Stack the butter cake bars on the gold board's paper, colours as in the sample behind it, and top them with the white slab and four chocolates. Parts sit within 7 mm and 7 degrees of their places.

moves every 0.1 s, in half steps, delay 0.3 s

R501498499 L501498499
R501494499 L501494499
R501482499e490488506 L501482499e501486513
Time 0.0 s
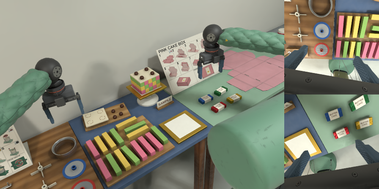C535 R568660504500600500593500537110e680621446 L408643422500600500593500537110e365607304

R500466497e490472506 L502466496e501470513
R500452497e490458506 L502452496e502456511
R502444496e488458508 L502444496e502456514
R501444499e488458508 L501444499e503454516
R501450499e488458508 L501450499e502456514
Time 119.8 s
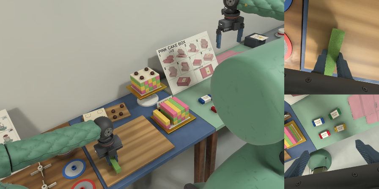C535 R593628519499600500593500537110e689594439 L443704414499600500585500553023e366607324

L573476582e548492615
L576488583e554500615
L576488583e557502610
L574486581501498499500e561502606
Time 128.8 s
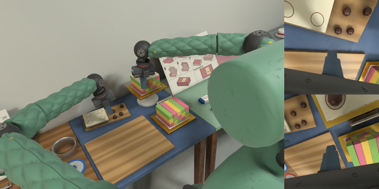C535 R475672502489599495591512539000e603608467 L429695485516598508588482544000e383614361

R397540508501500504500 L416508507500504500500
R406550505500500503500 L417512506
R409552508500500503500 L417502512501504501500
R415566506501500504500 L417508509e516522524
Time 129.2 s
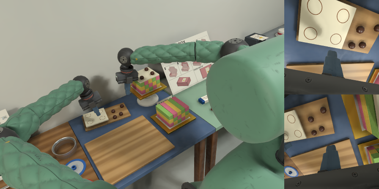C535 R452681503487599494591514538000e580615464 L411698486517598507589482541000e381616359

R422574505501500504500 L423514507500504503500e519522528
R426568504 L432514504e521526530
R440552502 L450512504500502500500e521526530
R457538500501500501500e399538443 L466514501
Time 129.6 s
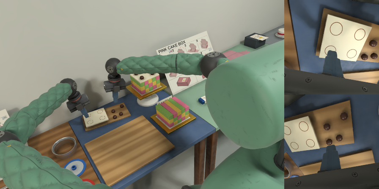C535 R434694505485599493591516538000e558624457 L393700489516598507590482539000e382618359

R483520502 L484506500e519524528
R496498501 Le518518524
hold
hold
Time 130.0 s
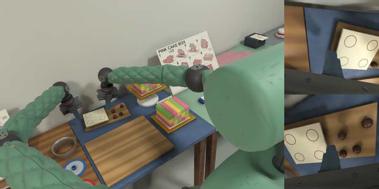C535 R423703506485599493591517538000e544629450 L385703490517598507590482538000e383619361

hold
hold
L503496500
L506494500
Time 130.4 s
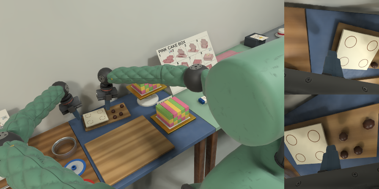C535 R423703506485599493591517538000e544628450 L385703489517598507591482538000e383620360

hold
hold
hold
hold
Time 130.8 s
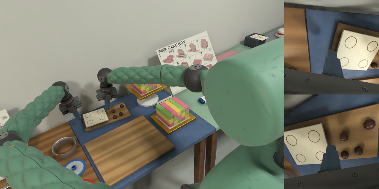C535 R423703506485599493591517538000e544628450 L385703490517598507591482538000e383620361

R504510499 L504512499500500503500
R506522500 L507524502500502503500
R504532499 L507534502
R501530499 L504530502
R498520494 L508520501
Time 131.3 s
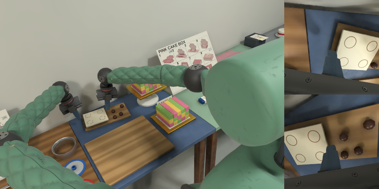C535 R424705506485599493591517538000e544630449 L386705490516598507591483538000e383621361

R492504491501500501500 L515504502
R491496490 L520496504
R492494491 L517494504
hold
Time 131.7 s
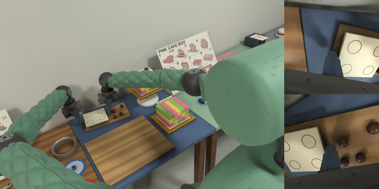C535 R423711506484599493591517538000e542633448 L386711491516599507591483538000e384624363

R496494493 L510496502
hold
hold
R498488494 L510488502
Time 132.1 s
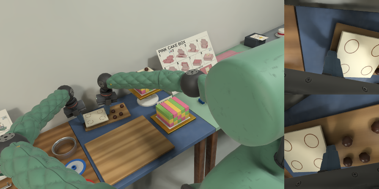C535 R421711505485599494591516538000e540633447 L388711491515599506591484538000e385624363

R498478494 L510478502
R496464493 L510464502
R501452492 L513454499e512494519
R509444486 L523446493e506486513
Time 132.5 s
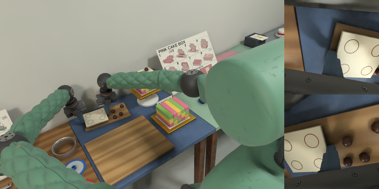C535 R421710505485599494591516538000e540632447 L388710491515599506591484538000e385624363

R525442480 L539440487e502484506
R550444469498498504500 L563444474500498497500e495484494
R573450459498496504500e583482539 L587450463500496497500
R589468453497494503500 L605468456499496499500e491496487
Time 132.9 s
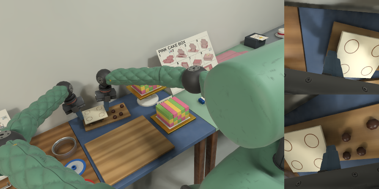C535 R423702504485599494591516538000e547627451 L390702490515599507591484538000e383618361

R592468456499494501500e593488533 L609470454501496499500e494498490
R598486454499494501500e593502527 L613486453500496497500
R596478458499494501500 L612478460500496497500e500498503
R602480461 L617478463500496497500e506502510
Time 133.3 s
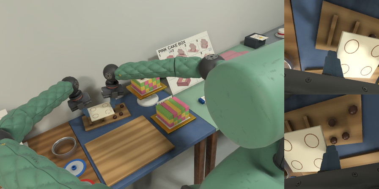C535 R439693498484599494590517541000e571622462 L406694483514599507590484540000e378613354

R601486464497494503500e593504514 L617486463500496497500e507510517
R602482471497494503500e591510510 L618482471500494497500e515500526
R607484473499494501500 L622482475e522502534
R605478482499494501500e591500503 L620478482500496497500e526496541
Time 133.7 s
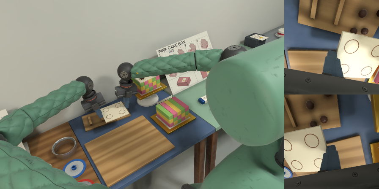C535 R459691490485599494589516543000e594617466 L427691474514599507589484543000e378610352

R604486485 L620484485500496497500e530502549
R607484494497494503500e591498494 L624482492500494497500e535502557
R606488500497494503500 L620486500e543502564
R607500507499494501500e587518487 L623500506500496497500e549510571
